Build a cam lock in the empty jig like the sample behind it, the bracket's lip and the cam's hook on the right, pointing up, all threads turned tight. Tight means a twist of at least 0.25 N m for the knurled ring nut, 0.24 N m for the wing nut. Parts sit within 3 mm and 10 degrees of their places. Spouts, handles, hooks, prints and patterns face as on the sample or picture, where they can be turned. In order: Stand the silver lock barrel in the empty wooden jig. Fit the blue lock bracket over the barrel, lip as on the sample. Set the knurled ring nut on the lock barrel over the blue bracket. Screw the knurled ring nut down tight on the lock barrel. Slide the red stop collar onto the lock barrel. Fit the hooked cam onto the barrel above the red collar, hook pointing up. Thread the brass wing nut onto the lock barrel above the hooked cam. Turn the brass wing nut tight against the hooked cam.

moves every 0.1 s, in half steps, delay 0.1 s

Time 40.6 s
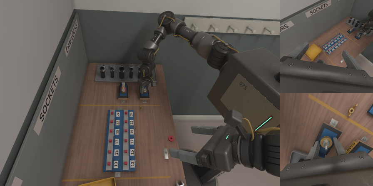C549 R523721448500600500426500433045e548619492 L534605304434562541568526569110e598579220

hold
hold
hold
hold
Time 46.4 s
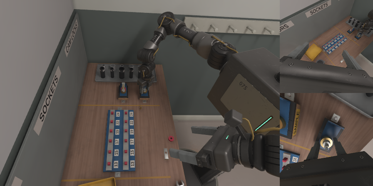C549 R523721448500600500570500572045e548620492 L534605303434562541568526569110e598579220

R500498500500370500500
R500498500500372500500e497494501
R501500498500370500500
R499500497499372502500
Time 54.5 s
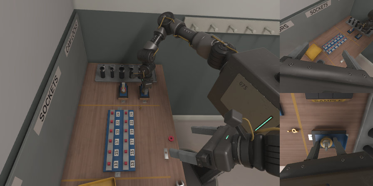C549 R523722448500600500464500593045e548620492 L534605304434562541568526569110e598579220

R500500500500372500500
R500500500500372500500
R501500498498372499500
R502500501498372499500
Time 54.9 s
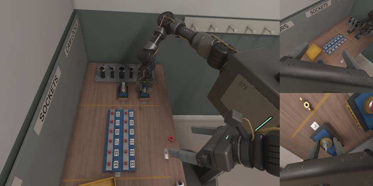C549 R523722448500600500407500535045e547619492 L534605303434562541568526569110e598579220

R500498500500372500500
R500498500500372500500
R501500498500378500500e495496497
R500500500500418500500
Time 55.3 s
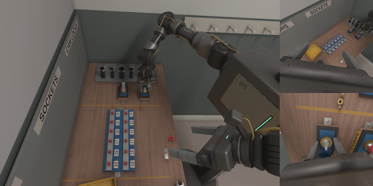C549 R523722448500600500411500455045e548620492 L534605304434562541568526569110e598579220

R500500500500462500500
hold
R500500500500500500484
R500500500
hold
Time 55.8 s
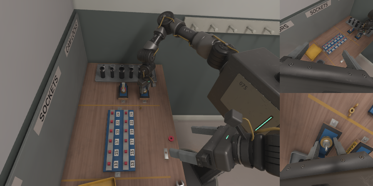C549 R523722448500600500426500433045e547619492 L534605304434562541568526569110e598579220

hold
hold
hold
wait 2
R500500500500508500500
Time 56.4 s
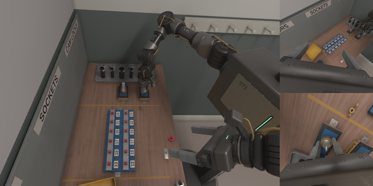C549 R523722448500600500425500433036e547619492 L534605304434562541568526569110e598579220

R500500500500546500500
R500500500500590500490
R500500500500620500500
R500500500500626500500
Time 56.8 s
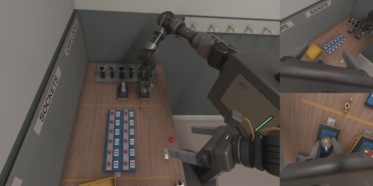C549 R523722448500600500411500455036e548619492 L534605304434562541568526569110e598579220

R500500500500628500500
R500500500500630500500e499496502
R500500500500630500500
R500500500500630500500
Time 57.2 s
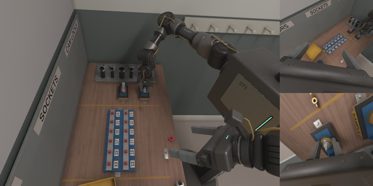C549 R523722447500600500406500535036e548620492 L534605304434562541568526569110e598579220

R500500500500628500500
R500500500500630500500
R500500500500628500500
R500500500500630500500
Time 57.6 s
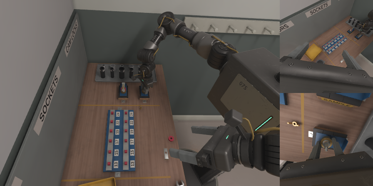C549 R523722448500600500463500593036e548620492 L534605304434562541568526569110e598579220

R500500500500628500500e495496497
R501500498500630500500
R501500498500630500500
R501500498500630500500
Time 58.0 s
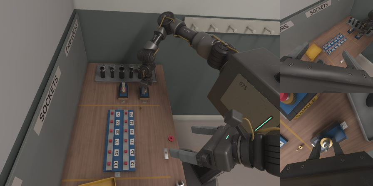C549 R523722448500600500544500590036e548619492 L534605304434562541568526569110e598579220

R501500498500628500500
R501500498500628500500
R501500498500630500500
R501500498500630500500
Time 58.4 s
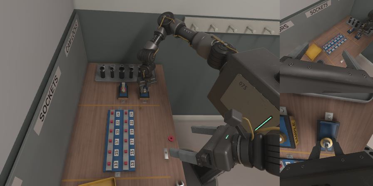C549 R523722448500600500596500528036e548620492 L534605304434562541568526569110e598579220

R501500498500628500500
R501500498500628500500e497496501
R501500498500630500500
R500500500500630500500
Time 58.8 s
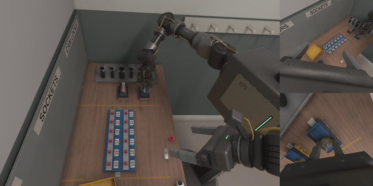C549 R523722448500600500585500447036e548620492 L534605304434562541568526569110e598579220

R500500500500630500500
R500500500500628500500
R500500500500630500500
R500500500500622500500
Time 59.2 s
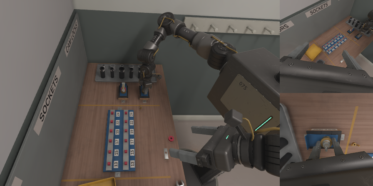C549 R523722448500600500518500402036e548621492 L534605304434562541568526569110e598579220

R500500500499584502500
hold
hold
R500500500500500500500
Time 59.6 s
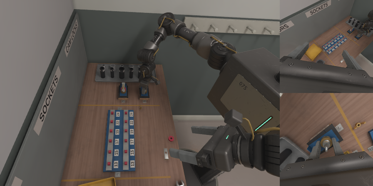C549 R523722448500600500461500408036e549621493 L534605304434562541568526569110e598579220

hold
R500500500500500500510
R500500500500500500509
hold
hold
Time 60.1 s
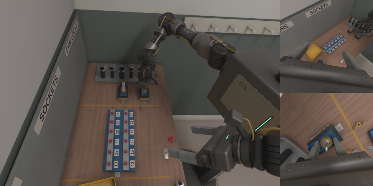C549 R523722448500600500461500408045e549621493 L534605304434562541568526569110e598579220

R500500500500476500500
R500500500500432500500e495494497
R500500500500392500500
R500500500500374500500
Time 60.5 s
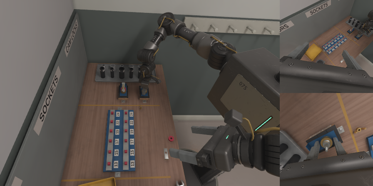C549 R523722448500600500485500401045e548621493 L534605304434562541568526569110e598579220

R501500498500370500500
R500500500500372500500
R500498500500372500500
R502500501500372500500
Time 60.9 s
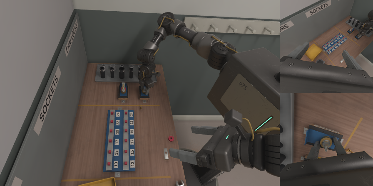C549 R523722447500600500563500422045e548620493 L534605304434562541568526569110e598579220

R500500500500372500500e495496497
R500500500500372500500
R500498500500372500500
R503500499500372500500
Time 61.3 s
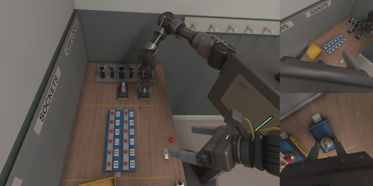C549 R523722448500600500600500494045e548620492 L534605304434562541568526569110e598579220

R500500500500372500500
R500500500500372500500
R500498500500372500500
R500500500499372502500e498494499
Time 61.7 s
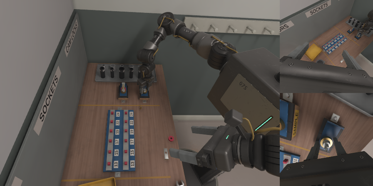C549 R523722448501600500572500570045e548620492 L534605304434562541568526569110e598579220

R500500500499372502500
R500500500499372502500
R501498498500372500500
R500498500500372500500
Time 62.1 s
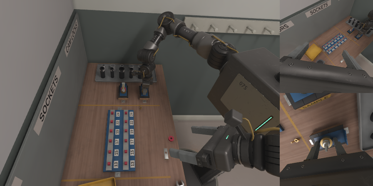C549 R523722448500600500497500600045e548620492 L534605304434562541568526569110e598579220

R500500500500372500500
R500500500500372500500
R500500500500372500500
R500498500500372500500e496492499
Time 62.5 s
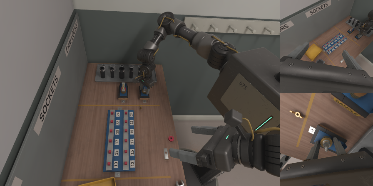C549 R523722448500600500424500565045e548620492 L534605304434562541568526569110e598579220

R502500501500372500500
R500500500500372500500
R501500498500372500500
R500500500500372500500
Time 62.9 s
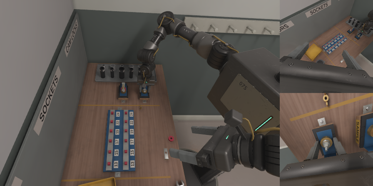C549 R523722448500600500401500488045e547619492 L534605304434562541568526569110e598579220

R500500500500396500500
R500500500500440500500
hold
hold
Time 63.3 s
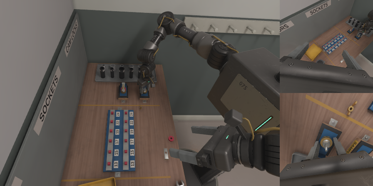C549 R523722448500600500423500436045e548619492 L534605304434562541568526569110e598579220

R500500500500500500484
hold
hold
hold
hold
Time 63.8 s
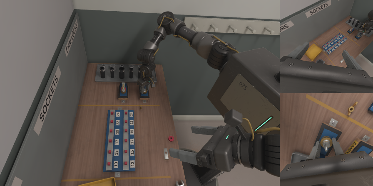C549 R523722448500600500423500436037e548619492 L534605304434562541568526569110e598579220

hold
R500498500500524500500
R500500500500564500490
R500500500500600500500
R500500500500618500500
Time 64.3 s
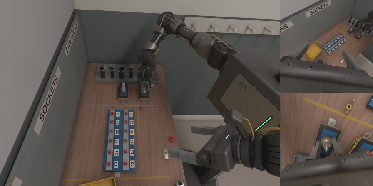C549 R523722448500600500414500449037e548620492 L534605304434562541568526569110e598579220

R500500500500622500500e497494501
R500500500500622500500
R500500500500620500500
R500500500500620500500
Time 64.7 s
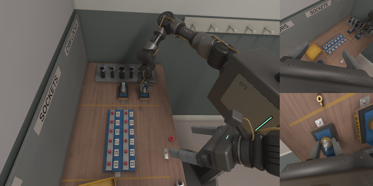C549 R523722448500600500403500523036e547619492 L534605304434562541568526569110e598579220

R500500500500620500500
R500500500500622500500
R500500500500622500500
R500500500500622500500
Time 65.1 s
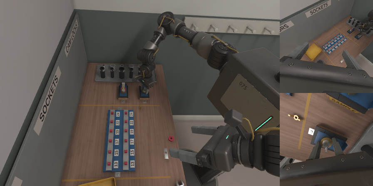C549 R523722448500600500446500584036e548620492 L534605304434562541568526569110e598579220

R500500500500620500500
R500500500500620500500e495496497
R500500500500620500500
R500500500500620500500
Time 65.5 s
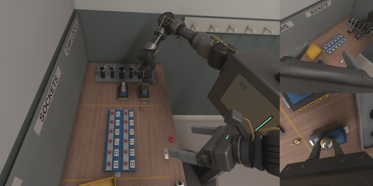C549 R523722448500600500521500598036e548620492 L534605304434562541568526569110e598579220

R500500500500620500500
R500500500500620500500
R500500500500622500500
R500500500500622500500
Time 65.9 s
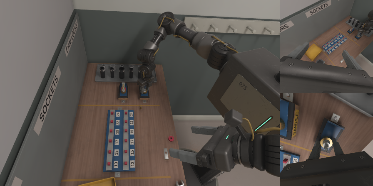C549 R523722448500600500584500555036e548620492 L534605304434562541568526569110e598579220

R500500500500620500500
R500500500500620500500
R500500500500614500500
R500500500500600500500e495496497
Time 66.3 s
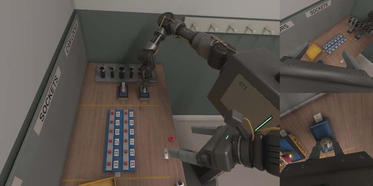C549 R523722448500600500598500481036e548621493 L534605304434562541568526569110e598579220

R500500500500588500500
R501500498500580500500
R500500500500576500500
R500500500500576500500
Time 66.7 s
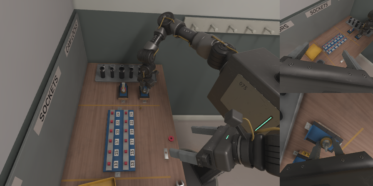C549 R523722448500600500571500430036e548620492 L534605304434562541568526569110e598579220

R502500501500566500500
R502500501500540500500
hold
hold
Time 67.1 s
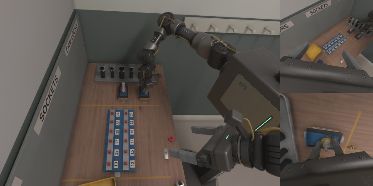C549 R523722448500600500539500408036e548620492 L534605304434562541568526569110e598579220

hold
R500500500500522500500
R500500500500544500500
R500500500500562500500
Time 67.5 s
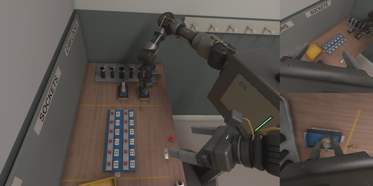C549 R523722448500600500535500406036e548620493 L534605304434562541568526569110e598579220

R500500500500566500500
R500500500500568500500
R500500500500562500500
R500500500500544500500
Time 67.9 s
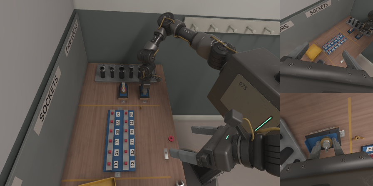C549 R523722448500600500497500400037e548621493 L534605304434562541568526569110e598579220

hold
hold
hold
R500500500500500500510
R500500500500500500509
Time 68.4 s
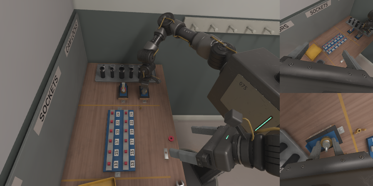C549 R523722448500600500479500402036e548621493 L534605304434562541568526569110e598579220

hold
hold
R500500500500494500500
R501500498500456500500
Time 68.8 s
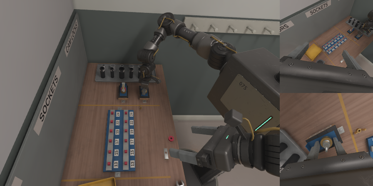C549 R523722448500600500479500402045e548621493 L534605304434562541568526569110e598579220

R501498498500414500500e495494497
R500498500500384500500
R500498500500378500500
R502500501500376500500
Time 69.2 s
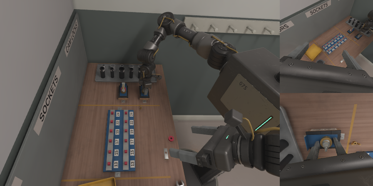C549 R523722447500600500533500405045e548620492 L534605304434562541568526569110e598579220

R500500500500382500500
R500500500500420500500
hold
R500498500500492500500
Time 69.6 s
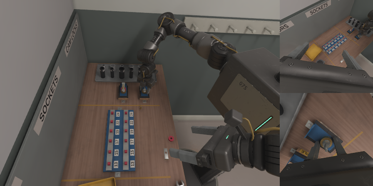C549 R523722448500600500583500444045e548620492 L534605304434562541568526569110e598579220

R500498500500500500478
hold
hold
hold
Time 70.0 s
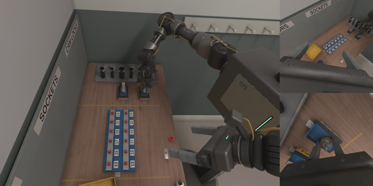C549 R523722448500600500583500445037e548620493 L534605304434562541568526569110e598579220

R500500500500504500500
R500500500500522500500
R500500500500544500500
R500502500500560500500
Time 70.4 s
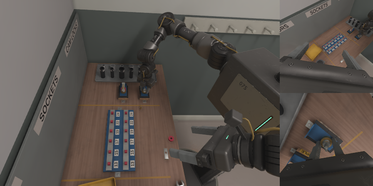C549 R523722447500600500579500439036e548620493 L534605304434562541568526569110e598579220

R500502500500564500500
R500502500500568500500
R502502501500564500500
R502500501500544500500
